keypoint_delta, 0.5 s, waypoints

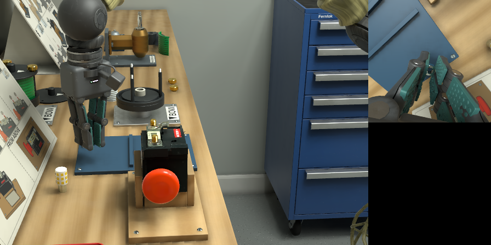R -178 467 1071, 0 100 -1, -77 0 -64, 13. Camera 525, 0 38 93, 100 0 0

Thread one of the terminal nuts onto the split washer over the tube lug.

R546417462477501499523501501
